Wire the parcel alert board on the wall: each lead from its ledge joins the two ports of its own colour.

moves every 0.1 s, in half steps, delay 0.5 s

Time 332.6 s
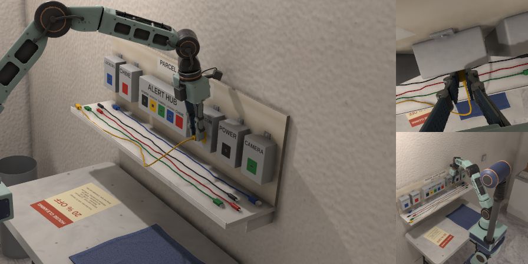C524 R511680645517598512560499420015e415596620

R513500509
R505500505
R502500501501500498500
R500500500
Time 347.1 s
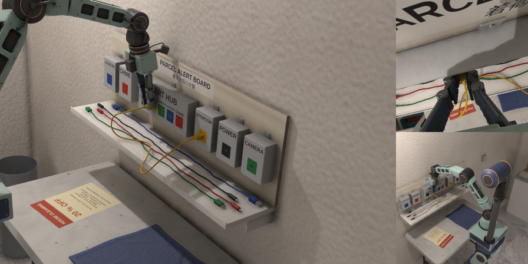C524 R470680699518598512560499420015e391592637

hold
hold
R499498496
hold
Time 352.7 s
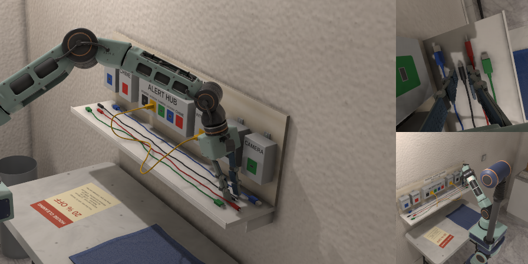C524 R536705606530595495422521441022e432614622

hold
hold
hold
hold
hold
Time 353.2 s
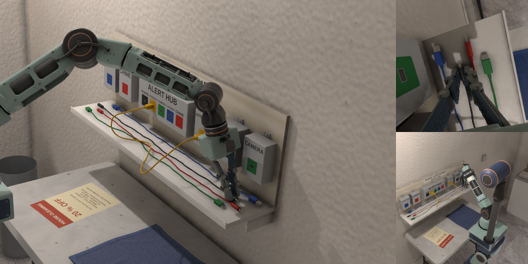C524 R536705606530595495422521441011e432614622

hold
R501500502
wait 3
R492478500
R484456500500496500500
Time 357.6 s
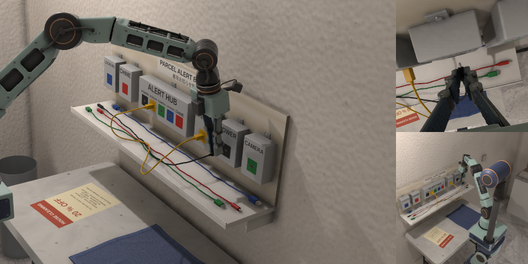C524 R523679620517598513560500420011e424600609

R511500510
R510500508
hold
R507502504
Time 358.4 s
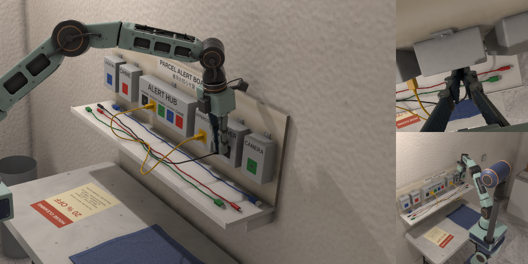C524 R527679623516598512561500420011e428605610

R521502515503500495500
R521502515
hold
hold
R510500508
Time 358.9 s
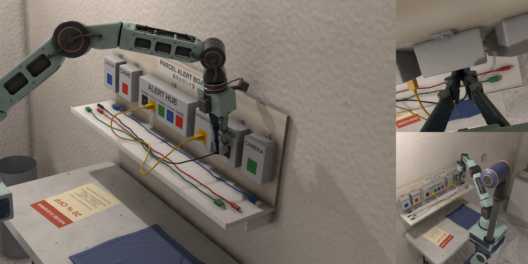C524 R527679623516598512561500420011e429606610

R505500503
R500500500501500498500
R498500499
R498500499
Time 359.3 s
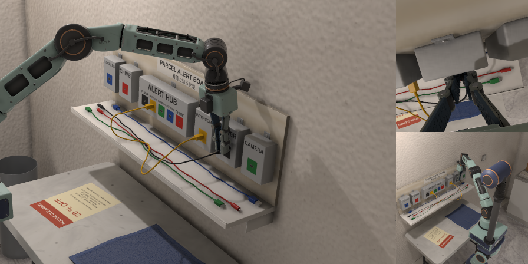C524 R528679623516598512561500420011e430607610

hold
hold
R498500499498500501511
hold
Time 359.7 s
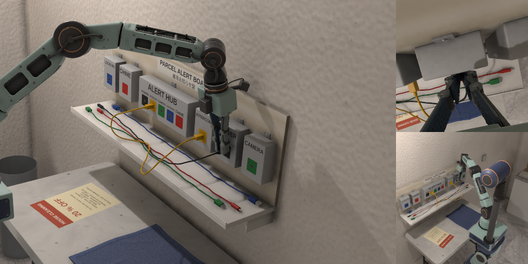C524 R528679623517598513561500421011e428605610

hold
R497500497501500502500
hold
hold
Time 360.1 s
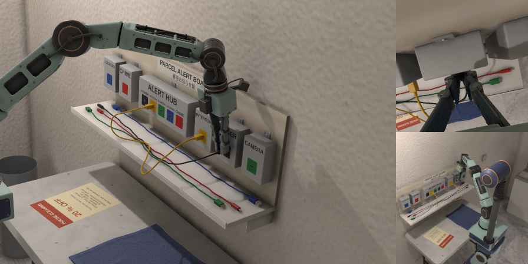C524 R528679623517598513561500420011e428604610

hold
hold
R496486501
R489464499500498500500
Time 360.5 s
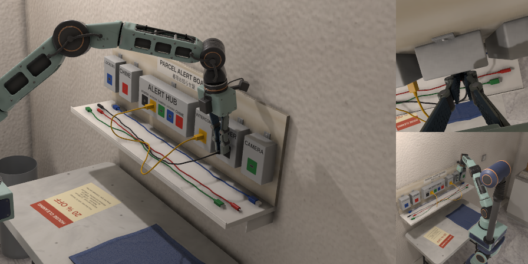C524 R528679623517598513561500420016e428604610

R468456511499492498500
R439472533499482496500
R420488557499474496500
R414498567499472496500
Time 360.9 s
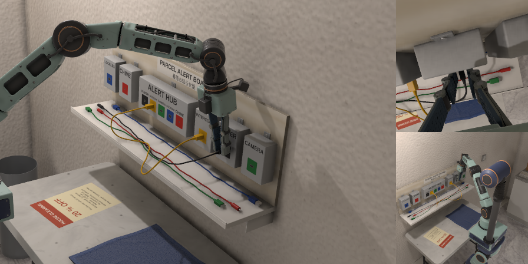C524 R527679623517598513561500420022e428604609

R415504570499472496500
R417504576499470498500
R422502581499470498500
R427504582499470496500
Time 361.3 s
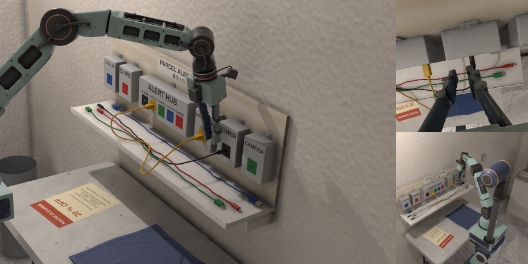C524 R516672629517597515570498428022e416594610

R429504583499470496500
R430502585499470496500
R432504585499470498500
R428504588499468498500
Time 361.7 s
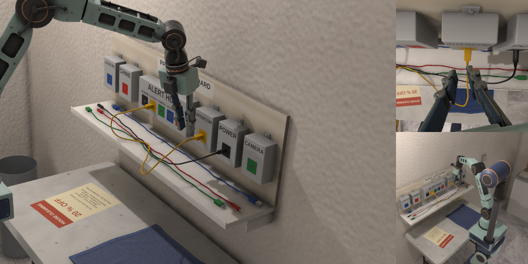C524 R498673646517597518584495445022e402586611

R432502585499470496500
R432504585499470496500
R432504587499470496500e479500520
R432504587501470496500
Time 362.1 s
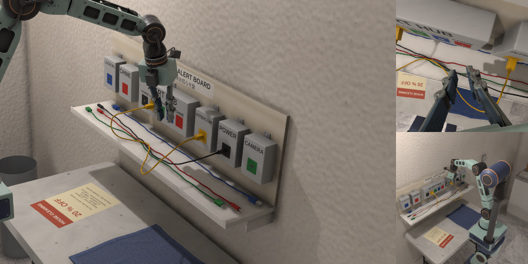C524 R482674664516597521594492466022e394582612

R428504588501470496500
R429502583499470496500
R430502585499470496500
R430504587499470496500
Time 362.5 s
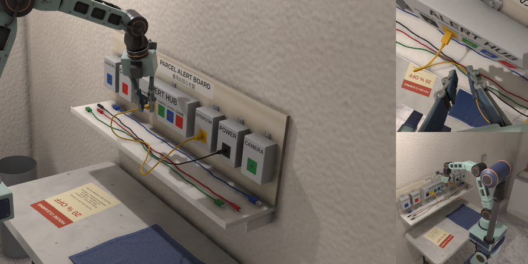C524 R467674682514596523599489488022e389582615

R433504589501470496500
R433504589501470496500
R433502590501468496500
R438504591499468496500
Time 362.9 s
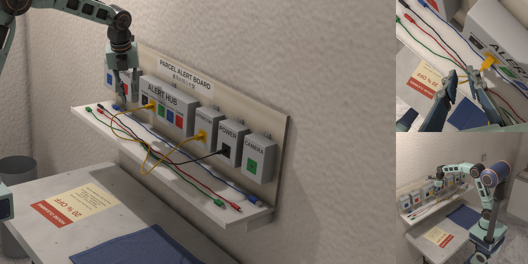C524 R451675701511596525598485511022e386582620

R444504594499470498500
R452506598501470498500
R462516591501474496500
R474532580501480496500
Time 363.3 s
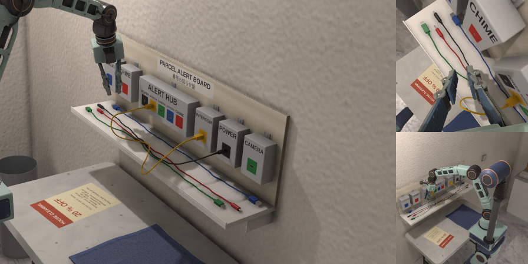C524 R437676718509596527594482531022e386584625

R484546564501486498500
R494556545
R500556529502498499500
R501550518
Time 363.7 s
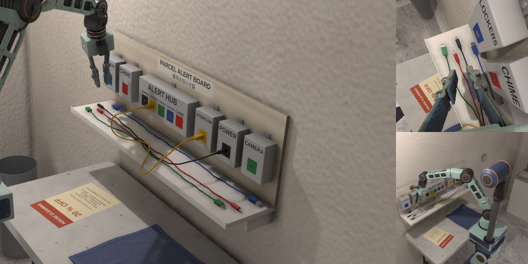C524 R424678740505596528582480553022e388594641

R503536512
R501516504
hold
hold
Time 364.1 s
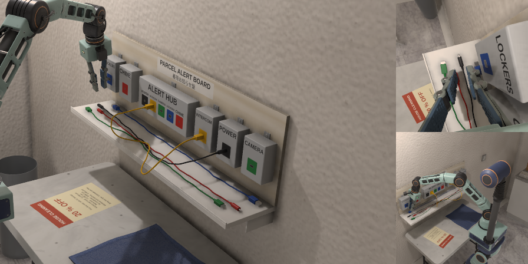C524 R422689751504596528579480559022e390602650

R502500499
hold
hold
hold
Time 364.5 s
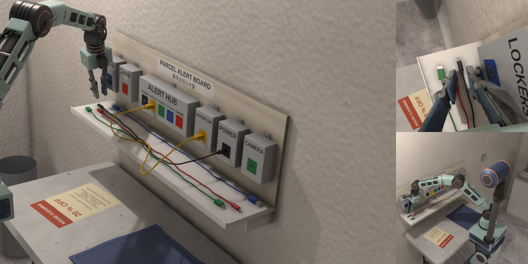C524 R422694753504596528578479559022e391604652

R502500499
hold
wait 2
R495520505500498500500
R494538510e498514515
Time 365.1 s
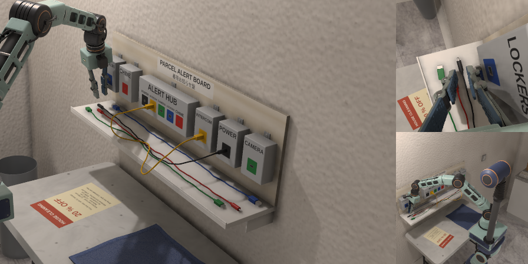C524 R422694753504596529578479558022e391604652

R495544512501498502500e498518517
R497538511
R499534511
R501528510
R502518506
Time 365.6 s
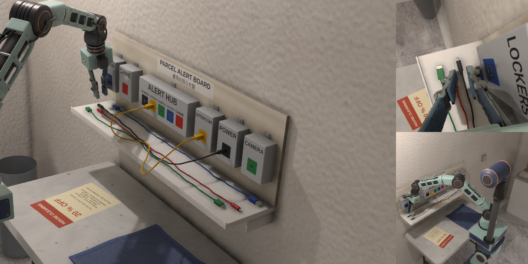C524 R422695753504596529578479559022e391605652

hold
R500504500500500500478
hold
hold
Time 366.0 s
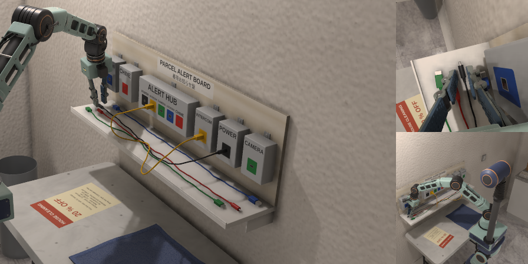C524 R421704756503596529578480559022e392610657

hold
hold
hold
hold
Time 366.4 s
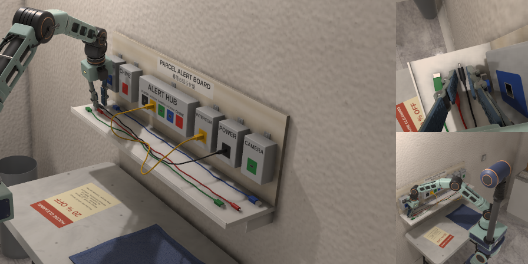C524 R421706756503596529578480560015e392610657

hold
hold
hold
R498500501
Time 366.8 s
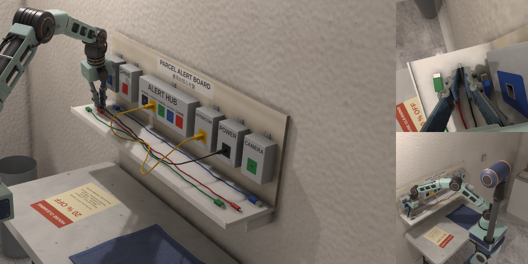C524 R421706756503596529578480559011e392610657

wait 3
R500478492
R499456480500504500500
R496450462501516502500
R497462449499526504500
R501470444499532504500
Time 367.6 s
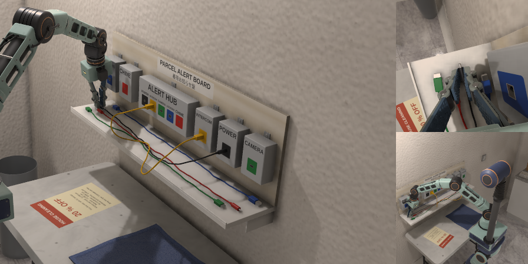C524 R421706756503596529578480559010e391610657

R504476445500536506500
R509482448500536506500
R514484451499536504500
R518484452499536504500
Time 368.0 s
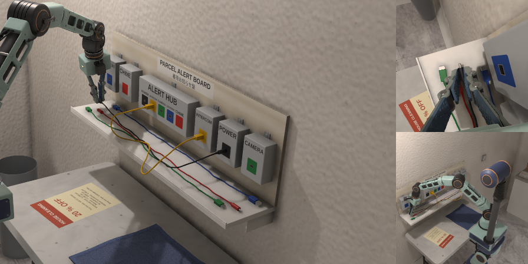C524 R421697749505596529584480551010e388601650

R520486453500538506500
R523488456500536506500
R524488458500536506500
R524488458499536504500
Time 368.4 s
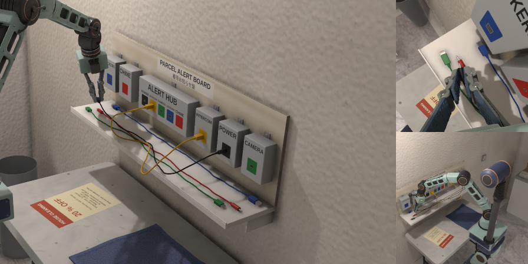C524 R423692737509596528595484526010e384593642

R524488458499536504500
R524486458502536506500
R523486456502536506500
R523486456500536506500
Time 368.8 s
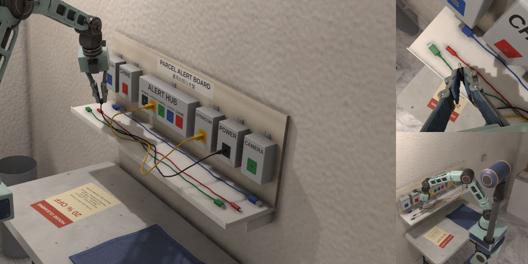C524 R428689727512596525599488498010e382589637

R524488458499536504500
R526490460499536504500
R527490462500536506500
R533490462500538506500
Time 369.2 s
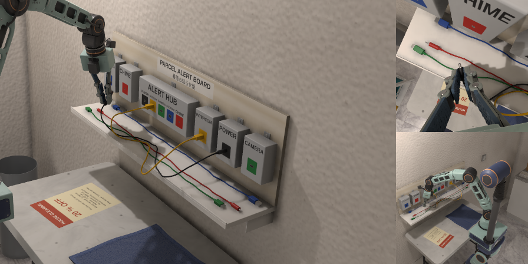C524 R433686718515596523595492471010e380586632

R536492465499538504500
R542494472499536504500
R548496479501534504500
R552490492501526504500
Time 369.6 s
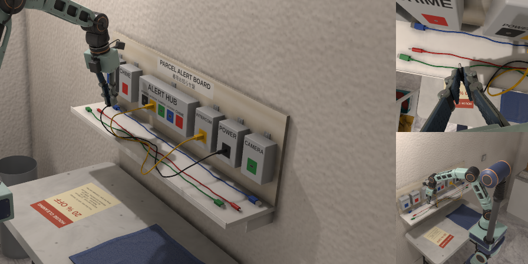C524 R439684709516597518584496446010e379585629

R547486504501518502500
R539488514
R530494519500502500500
R518498512
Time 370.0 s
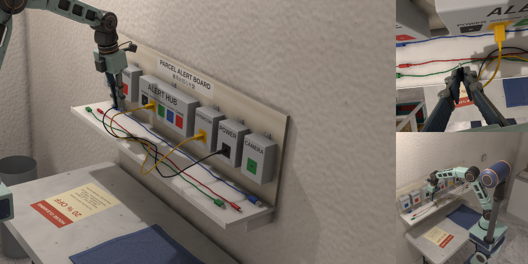C524 R448682703517598514567499425010e381586630

R505500505
Re493498504
hold
hold
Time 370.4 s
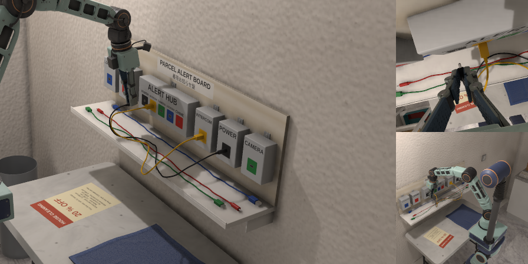C524 R457680706517598512560500420010e386589635

R507498502500502500500
R512496505502502499500
R512498507
R510500508
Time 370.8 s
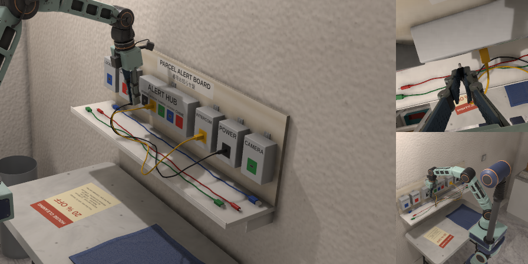C524 R458680706517598513560500420010e386590636

R511500510
R513500509
R512500507
R511500510
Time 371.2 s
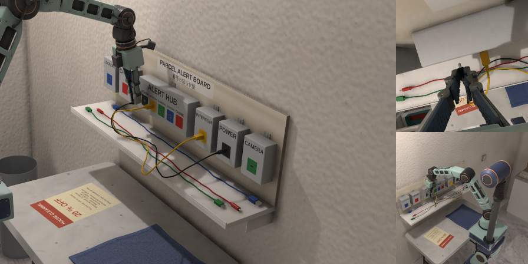C524 R460679707517598513560500420010e387591637

hold
R506500507501500498500
hold
hold
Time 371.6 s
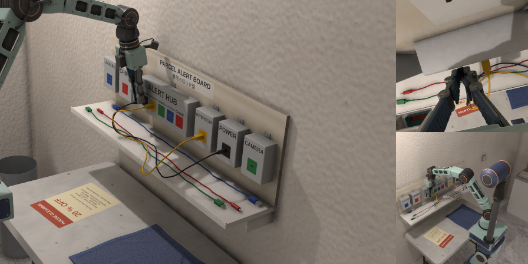C524 R462679708517598513560500420010e388592638

R511500510
R516500512503500497500
R521500515
R521500515503500495500
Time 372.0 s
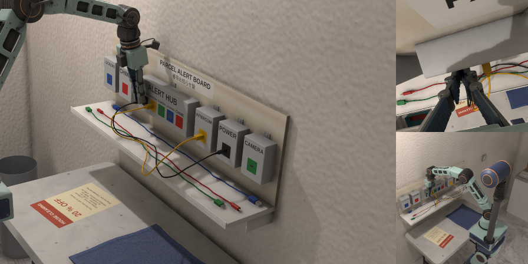C524 R462679709517598512559500420010e389593639

R518500514
R516500514505500495500
R511500510
R503500505503500497500
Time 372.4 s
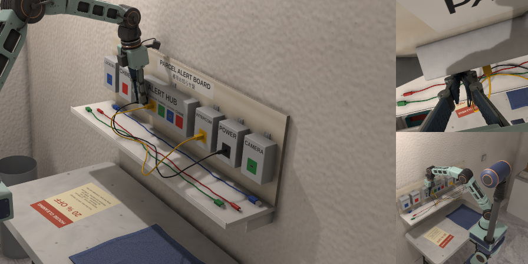C524 R463679710517598512559500420010e390594640

R500500500
R498500499
R498500499
hold
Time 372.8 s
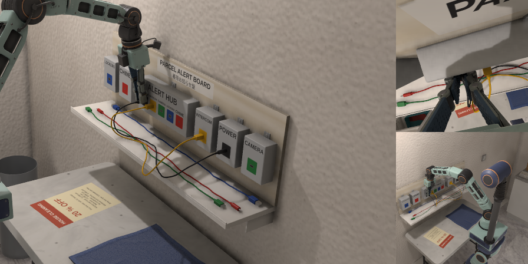C524 R463679710517598512560500420010e390594640

hold
R498500499500500500511
hold
hold
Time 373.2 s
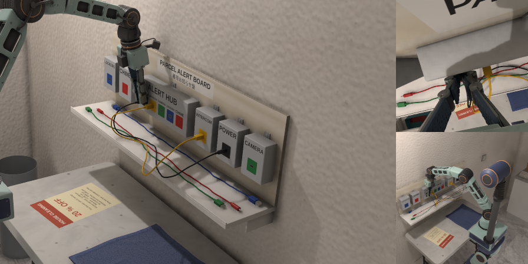C524 R463679709518597513560500420010e389593639

hold
R497486497
R494464491
R496450470500508500500
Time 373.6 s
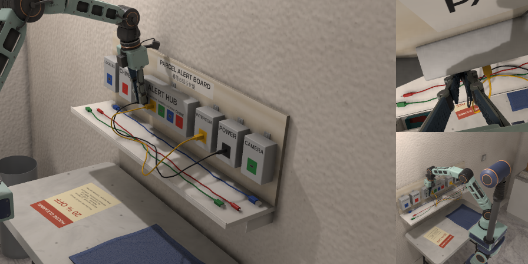C524 R462679709518597513560500420022e389592639

R505454441498520501500
R515464417499530498500
R524472404499534498500
R528482405499536498500
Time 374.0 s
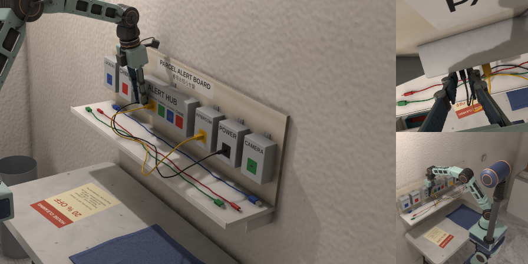C524 R462676709518597514560500420022e388591637

R535490408497538497500
R540494410497536497500
R543498414499536498500
R546502415499538498500
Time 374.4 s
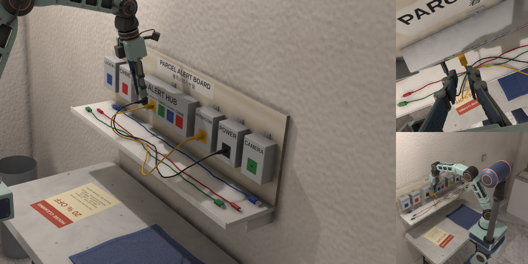C524 R465667692522597510543499410022e384585629

R548504417497538497500
R547504419497536497500
R546506417499536496500e512508507
R547506415499536496500
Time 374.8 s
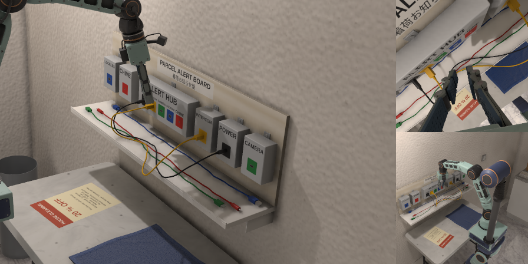C524 R474666673526597503516499401022e383582623

R547504419499536496500
R548502419499536496500
R548506417497538497500
R548506419499538496500
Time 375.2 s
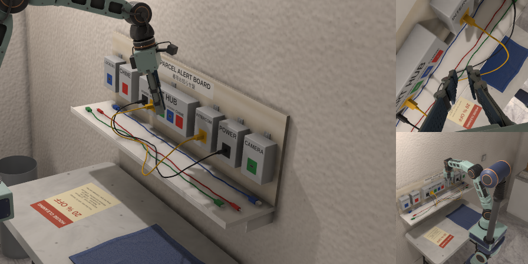C524 R484667654528596495488498401022e386583623

R551510420499536496500
R555512421499536496500
R559518426499536496500
R564528429499536496500
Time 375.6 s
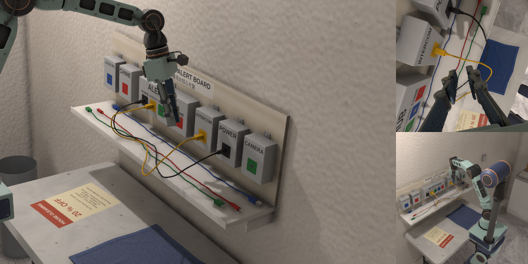C524 R495668636527595486461498408022e392586624

R566540437499534496500
R562548446499528496500
R547554458499518498500
R531556469499510498500
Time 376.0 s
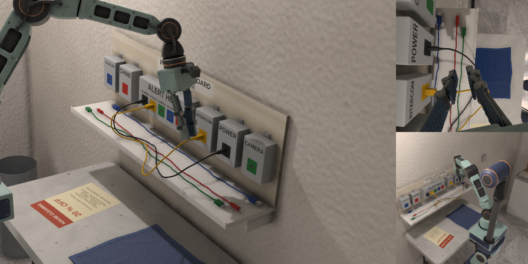C524 R507670620524595479437499422022e403592627

R522560475
R518556481499502498500
R513548486
R508534492
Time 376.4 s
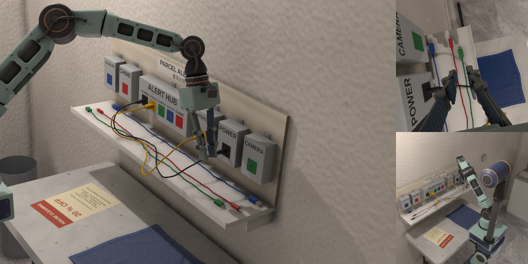C524 R520680608520594474422499437022e418603627

hold
hold
hold
hold
